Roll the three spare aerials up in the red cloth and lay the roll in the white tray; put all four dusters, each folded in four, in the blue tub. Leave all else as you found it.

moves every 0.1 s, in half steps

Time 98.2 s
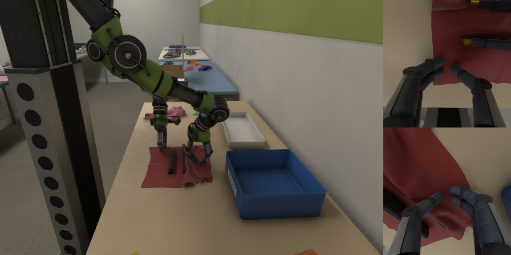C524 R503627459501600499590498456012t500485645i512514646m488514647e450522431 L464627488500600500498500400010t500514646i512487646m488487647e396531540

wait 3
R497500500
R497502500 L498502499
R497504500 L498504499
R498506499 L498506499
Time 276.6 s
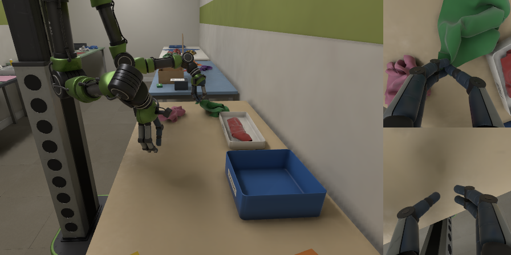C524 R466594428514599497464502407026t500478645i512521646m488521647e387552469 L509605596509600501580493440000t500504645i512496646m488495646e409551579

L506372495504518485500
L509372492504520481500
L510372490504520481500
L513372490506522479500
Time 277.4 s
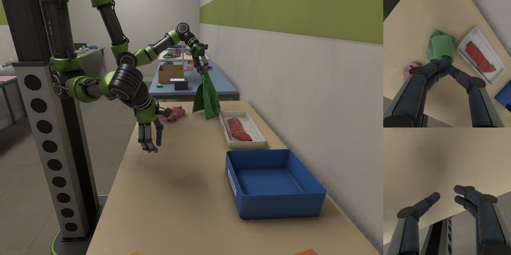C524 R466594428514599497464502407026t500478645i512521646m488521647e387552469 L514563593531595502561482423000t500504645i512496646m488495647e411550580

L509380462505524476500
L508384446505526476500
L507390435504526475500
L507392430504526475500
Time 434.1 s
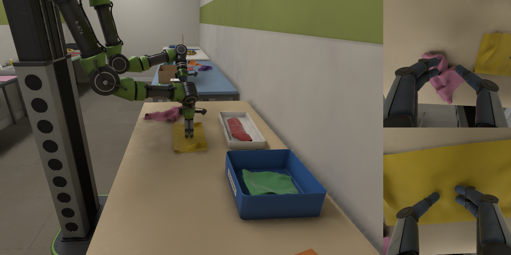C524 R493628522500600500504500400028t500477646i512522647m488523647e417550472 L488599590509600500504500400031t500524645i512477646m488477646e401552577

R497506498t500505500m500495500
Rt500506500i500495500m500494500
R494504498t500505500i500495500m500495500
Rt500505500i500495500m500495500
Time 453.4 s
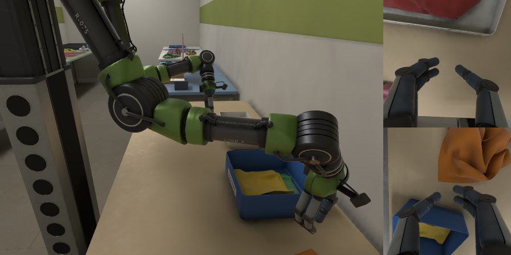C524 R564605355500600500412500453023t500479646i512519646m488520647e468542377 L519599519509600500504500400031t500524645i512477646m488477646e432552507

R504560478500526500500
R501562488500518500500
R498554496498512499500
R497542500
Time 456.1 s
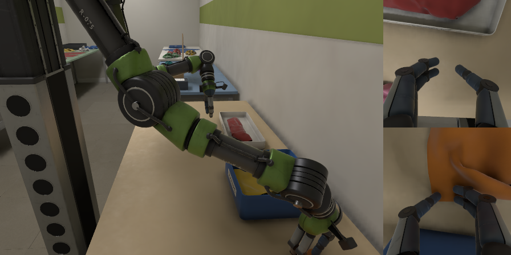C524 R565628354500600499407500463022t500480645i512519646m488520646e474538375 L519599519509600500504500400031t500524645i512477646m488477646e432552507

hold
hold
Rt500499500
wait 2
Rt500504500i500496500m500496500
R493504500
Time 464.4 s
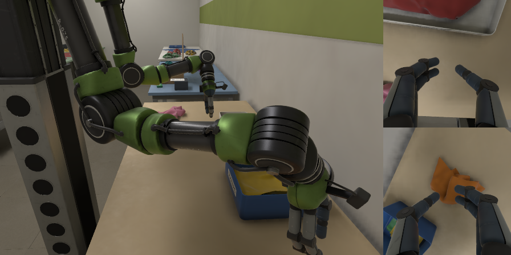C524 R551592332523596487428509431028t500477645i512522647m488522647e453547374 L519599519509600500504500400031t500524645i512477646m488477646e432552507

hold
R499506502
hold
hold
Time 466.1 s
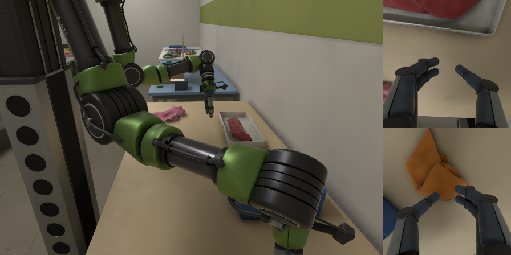C524 R537603325511599496458500409028t500477645i512522647m488522647e457543366 L519599519509600500504500400031t500524645i512477646m488477646e432552507

R457534480502466514500
R463542480503470512500
R467548480503476512500
R475548484503480510500
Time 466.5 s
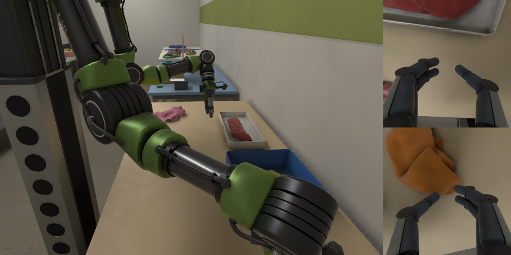C524 R531610322504600498476499403028t500477645i512522647m488522647e460541362 L519599519509600500504500400031t500524645i512477646m488477646e432552507

R480542487502484507500
R486532492502488504500
R488520496
hold
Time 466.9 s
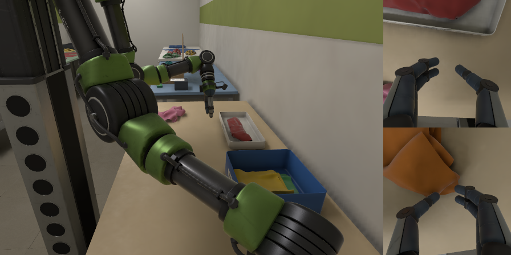C524 R528617320501600500483500401028t500477645i512522647m488522647e463538359 L519599519509600501504500400031t500524645i512477646m488477646e432552507

hold
R499498502
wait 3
R497500500500498500500i500499500
Rt500504499i500496499m500497499
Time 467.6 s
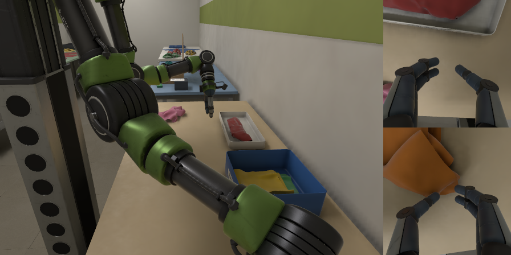C524 R528617320500600500484500401028t500477645i512522647m488522647e463538358 L519599519509600500504500400031t500524645i512477646m488477646e432552507

R497502500500496500500t500501500i500498500m500498500
R497504500500494500500t500505499i500495499m500496499
R497506500500490500500t500499500i500501500m500500501
R496508502500488500500i500501500
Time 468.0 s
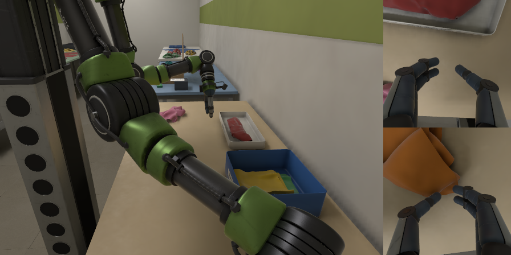C524 R528618320500600500487500401022t500480645i512519646m488520646e464537358 L519599519509600500504500400031t500524645i512477646m488477646e432552507

R496508502500488500500t500498501
R494510501500486500500
R494510501500486500500
R496510499500486500500
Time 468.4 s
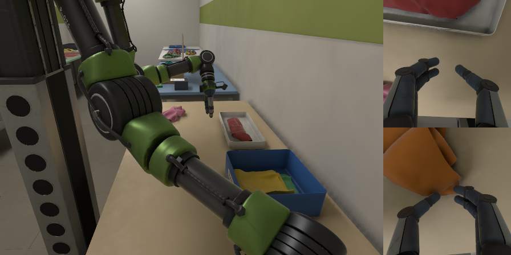C524 R528620320500600500494500400025t500478646i512520646m488521647e465536357 L519599519509600500504500400031t500524645i512477646m488477646e432552507

R494510501500486500500
R494510501500486500500
R494510501500486500500
R494510501500486500500
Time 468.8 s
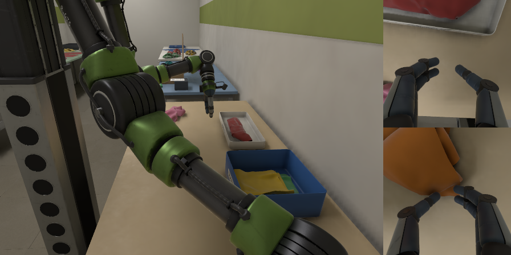C524 R527622320500600500502500400025t500478646i512520646m488521647e467535355 L519599519509600500504500400031t500524645i512477646m488477646e432552507

R497514500498490499500
R496520502498492499500
R497522500
R497520500
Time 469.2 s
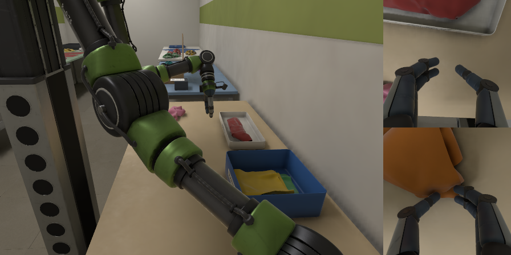C524 R527625319500600500508500400025t500478646i512520646m488521647e469533354 L519599519509600500504500400031t500524645i512477646m488477646e432552507

R499516502
R498512503
hold
hold
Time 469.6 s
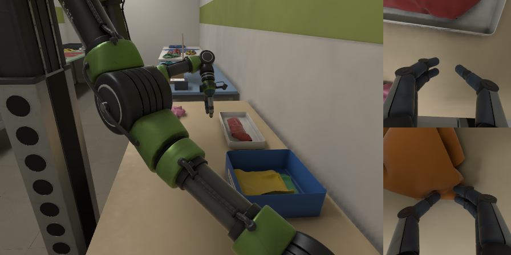C524 R527627320500600500508500400025t500479645i512520646m488521647e470532353 L519599519509600500504500400031t500524645i512477646m488477646e432552507

R499500502
hold
hold
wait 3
R497502500
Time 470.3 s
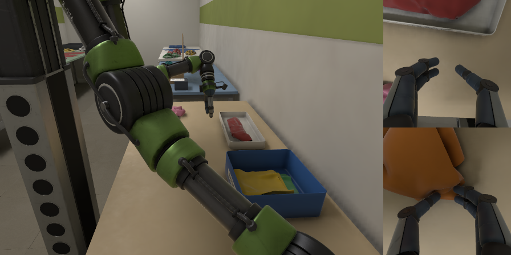C524 R527627319501600500508500400025t500479645i512520646m488521647e470531353 L519599519509600500504500400031t500524645i512477646m488477646e432552507

hold
hold
Ri500501501
hold
hold
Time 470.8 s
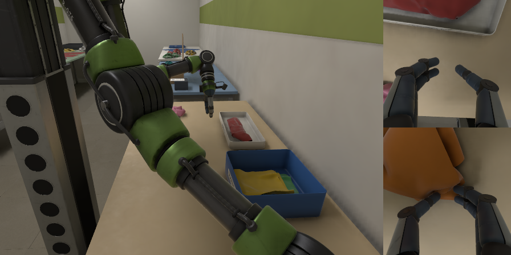C524 R527628319501600500508500400025t500479645i512520647m488521647e471531352 L519599519509600500504500400031t500524645i512477646m488477646e432552507

R498502503t500505500i500495500m500494499
R496502505
R497502508t500505500i500495500m500494500
R497502508t500505500i500495500m500495500
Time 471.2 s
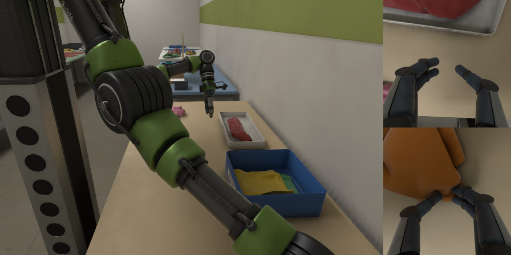C524 R527628320501600500508500400016t500483645i512516647m488516646e470532353 L519599519509600500504500400031t500524645i512477646m488477646e432552507

R497502508t500505500i500495500m500495500
R497502508i500495500m500495500
R497502508t500505500i500494500m500495500
R496502509i500494500m500495500
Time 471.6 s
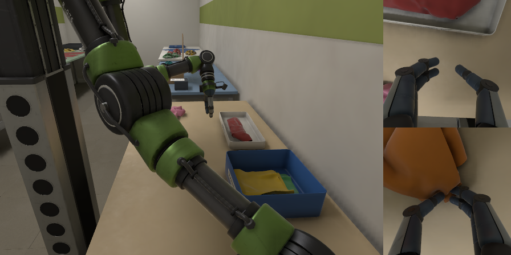C524 R527628321501600500508500400007t500487645i512512647m488511647e470532354 L519599519509600500504500400031t500524645i512477646m488477646e432552507

Rt500504501i500494500m500495500
Rt500505500i500493499m500495500
R496504505t500505500i500493499m500495500
Rt500506500i500493499m500494500
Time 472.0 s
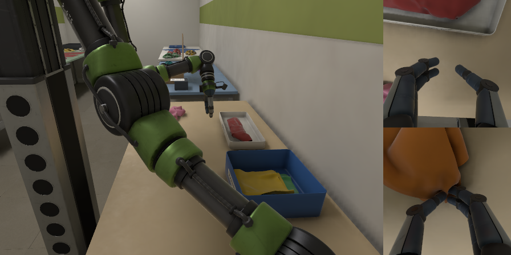C524 R527627321501600500508500400000t500491646i512508648m488506647e469533354 L518599519509600500504500400031t500524645i512477646m488477646e432552507

R498504503t500506498i500494498m500495498
Rt500517491i500485493m500486493
Rt500527484i500476488m500477488
Rt500530481i500474486m500475486
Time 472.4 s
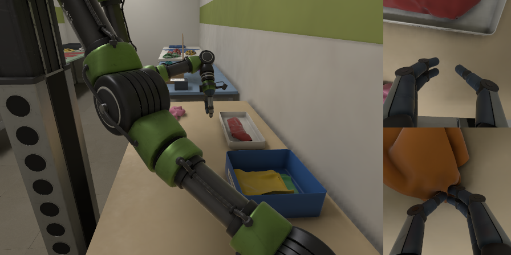C524 R527627321501600500508500400000t500492646i512507648m488505647e469533354 L519599519509600500504500400031t500524645i512477646m488477646e432552507

hold
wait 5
R498498503
R498492503
R498482503500502497500
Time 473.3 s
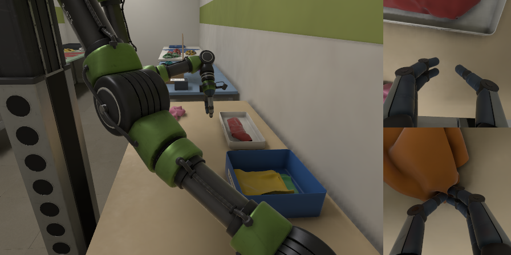C524 R527627321501600500508500400000t500493646i512506647m488504647e469534355 L519599519509600500504500400031t500524645i512477646m488477646e432552507

R500472503
R499462504499504494500
R499454504498504493500
R499448504498506493500
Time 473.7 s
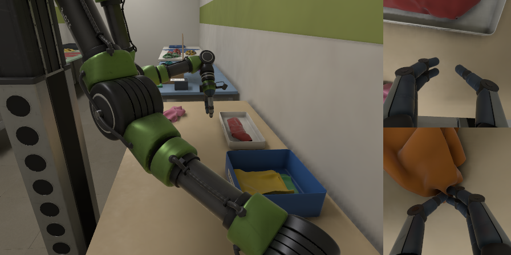C524 R527622322503600499506499400000t500493645i512506647m488504647e465537358 L519599519509600501504500400031t500524645i512477646m488477646e432552507

R502444504498506493500
R502446504498506493500
R502450504498504493500
R500458503499504494500
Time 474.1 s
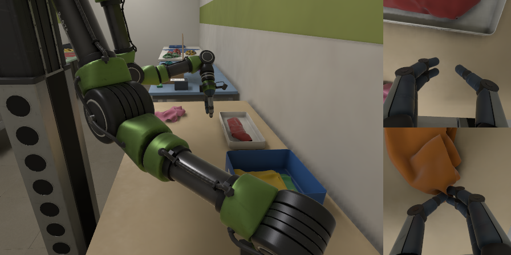C524 R528613322507600498503497400000t500493645i512506647m488504647e460541362 L519599519509600500504500400031t500524645i512477646m488477646e432552507

R500464503499504494500
R500472503
R500478503
hold
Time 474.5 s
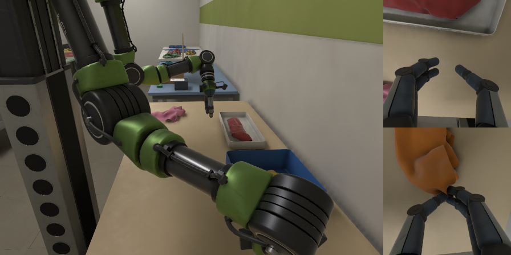C524 R528609322509600497501497400000t500493645i512506647m488504647e459542363 L519599519509600500504500400031t500524645i512477646m488477646e432552507

hold
hold
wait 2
R497490500500502497500
R497480500498504496500
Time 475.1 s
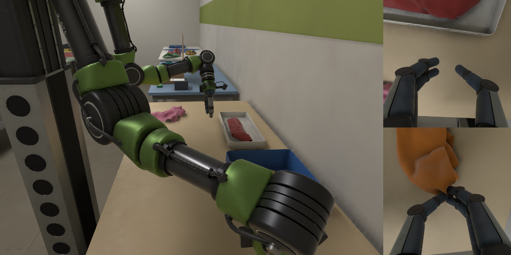C524 R528608323510599497501497400000t500493645i512506647m488504647e458542363 L519599519509600500504500400031t500524645i512477646m488477646e432552507

R496468502496508492500
R496456505496510489500
R496444505497512488500
R496432505495514486500
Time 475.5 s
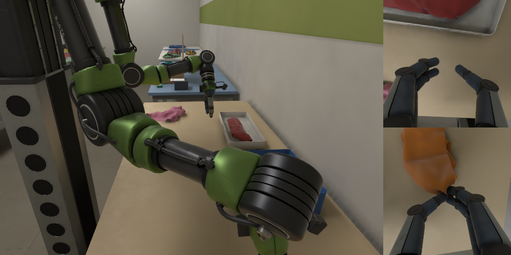C524 R528602323514599494496495400000t500493645i512506647m488504647e455544366 L519599519509600501504500400031t500524645i512477646m488477646e432552507

R495422504495516484500
R494416505493518482500
R494412505493518482500
R495412506493520482500
